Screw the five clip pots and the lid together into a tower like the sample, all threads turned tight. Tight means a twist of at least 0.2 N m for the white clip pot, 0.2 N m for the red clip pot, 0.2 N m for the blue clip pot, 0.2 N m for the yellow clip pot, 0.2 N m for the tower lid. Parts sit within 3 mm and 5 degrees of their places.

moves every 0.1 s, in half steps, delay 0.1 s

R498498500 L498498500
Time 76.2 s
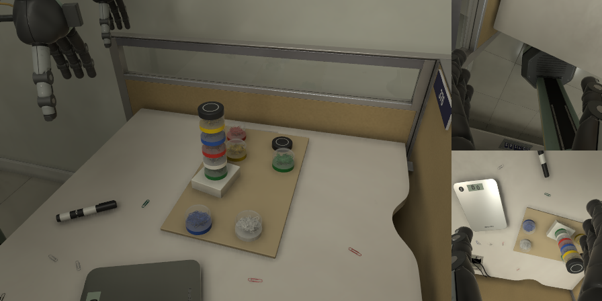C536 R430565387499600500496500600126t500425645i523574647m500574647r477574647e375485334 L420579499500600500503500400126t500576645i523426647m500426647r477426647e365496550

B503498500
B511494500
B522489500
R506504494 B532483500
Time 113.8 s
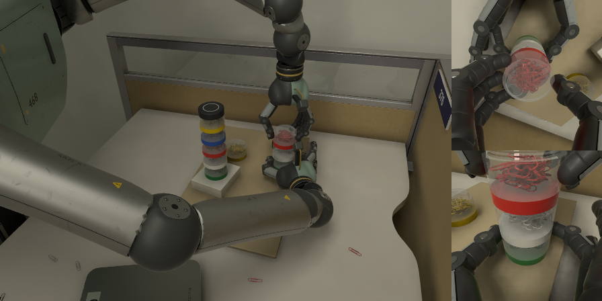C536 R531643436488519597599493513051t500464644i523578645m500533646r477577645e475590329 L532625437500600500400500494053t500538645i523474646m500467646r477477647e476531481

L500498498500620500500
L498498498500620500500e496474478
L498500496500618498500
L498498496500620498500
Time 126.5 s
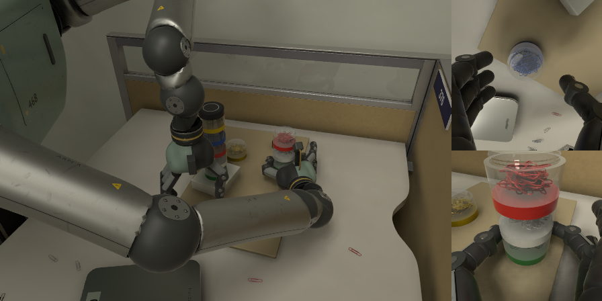C536 R531643436488519597599493513051t500464644i523578645m500533647r477577645e475590329 L478630388500600500599500516077t500548645i523454647m500454647r477454646e477528455

hold
hold
L498520496
L497540490
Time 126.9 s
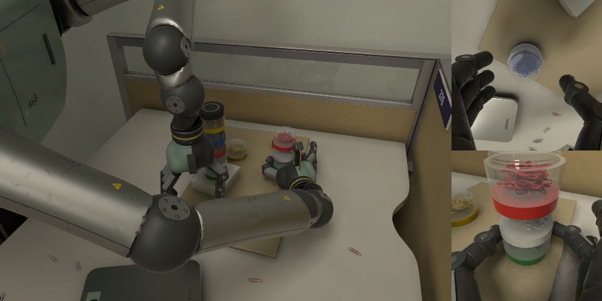C536 R531643436488519597599493514051t500464644i523578645m500533647r477577645e475590329 L479630388500600500599500516077t500548645i523454647m500454647r477454646e477527455

L495546492
L498540496
L498534500
L498526502
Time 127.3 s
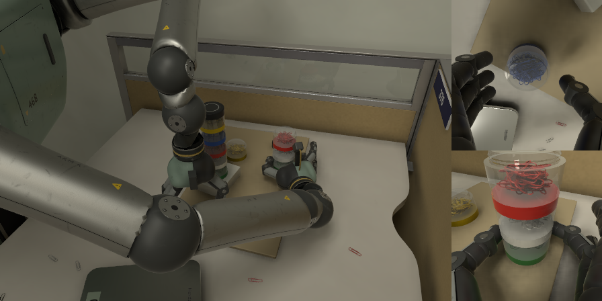C536 R531643436488519597599493514051t500464644i523578645m500533647r477577645e475590329 L478639387499600500599500516077t500548645i523454647m500454647r477454646e478534452

L498514502
hold
hold
hold
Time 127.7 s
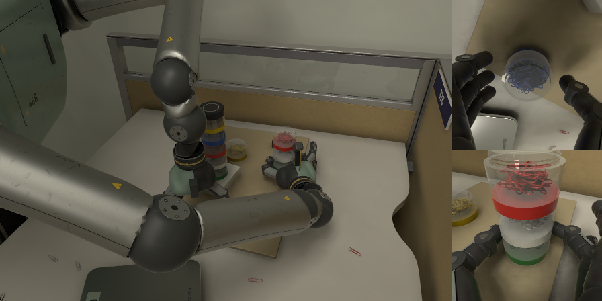C536 R531643436488519597599493514051t500464644i523578645m500533647r477577645e475590329 L478643387500600500599500516077t500548645i523454647m500454647r477454646e479536452

Lt500497500i500503500m500503500r500504500
Lt500495500i500505500m500505500r500505500
Lr500505500
Li500505500m500505500r500505500
Lt500496500i500505500m500505500r500505500
Lt500496500i500505500m500505500r500505500
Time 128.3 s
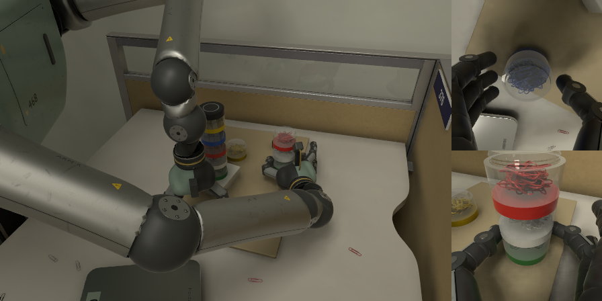C536 R531643436488519597599493514051t500464644i523578645m500533647r477577645e475590329 L478643387500600500599500516068t500544645i523459647m500459647r477459646e479536452

Lt500495500i500505500m500505500r500505500
Lt500495500i500505500m500505500r500505500
Lt500495500i500505500m500505500r500505500
Lt500495500i500505500m500505500r500505500
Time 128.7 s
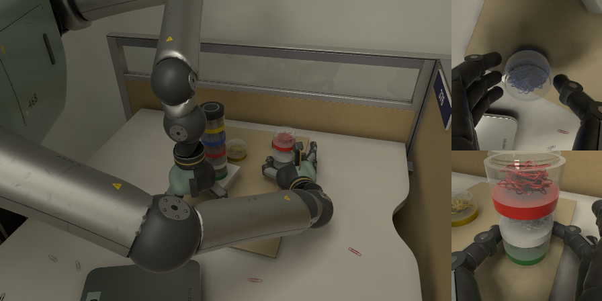C536 R531643436488519597599493514051t500464644i523578645m500533647r477577645e475590329 L478643387500600500599500516058t500540645i523464647m500464647r477465646e479536452

Lt500499500i500505500m500501500r500505500
Li500505500r500505500
Li500505500r500505500
Li500506500r500505500
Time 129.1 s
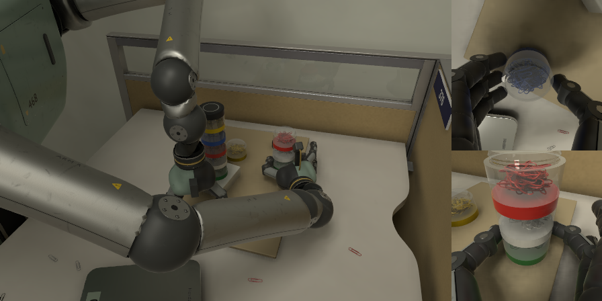C536 R531643436488519597599493514051t500464644i523578645m500533647r477577645e475590329 L478643387500600500599500516056t500538645i523470647m500465647r477470646e479536452

Li500505500r500505500
Li500501500r500505500
Lr500505500
Lt500497500i500502500r500501500
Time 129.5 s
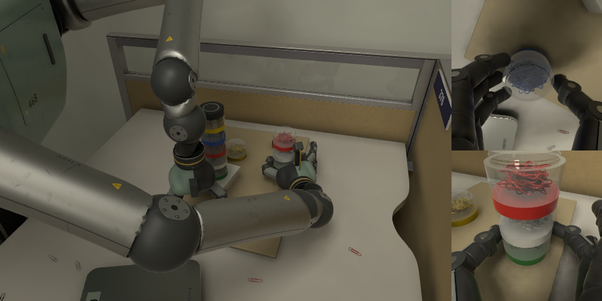C536 R531643436488519597599493514051t500464644i523578645m500533647r477577645e475590329 L478643387500600500599500516056t500539645i523473647m500465647r477475647e479536452

Rm500454480 Lt500492499i500505499m500504500r500502500
Lt500488498i500508498m500506499r500504499
L498480502t500487497m500506499r500505498
L500448502t500486498i500508498m500507499r500507498
L511426513500478500500t500487498
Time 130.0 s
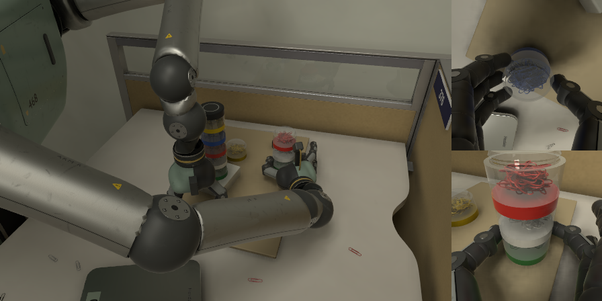C536 R531643436488519598599493514051t500464644i523578645m500533647r477577645e475590329 L478640387500600500599500516053t500537645i523474647m500466647r477476647e478535452

L526424530500438500500i500509498e493462543
L546436549500408500500e490456551
L558454562500394500500e492472555
L565466568500386500500e490476555
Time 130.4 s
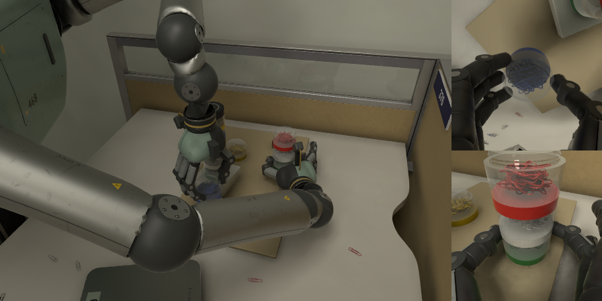C536 R531643436488519597599493514051t500464644i523578645m500533647r477577645e475590329 L486626394500600500579500561053t500537645i523474647m500466647r477476646e477526460

L565470570500384500500e490482553
L565468568500386498500e489480543
L565470570500386498500e491488539
L567470569500384500500e488484531
